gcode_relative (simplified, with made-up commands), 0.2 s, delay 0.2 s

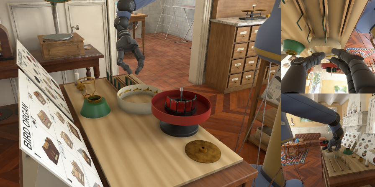R 749 -295 123, -2 69 -72, -100 -3 0, 16, tips 0 -20 176, 15 19 179, -15 19 178. Camera 1069 731 493, -30 -86 -42, -94 33 0

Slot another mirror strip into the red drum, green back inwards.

G91 G1 X4.5 Y-15.5 Z-26.8 A0.0 B-0.2 C1.0 S16.9
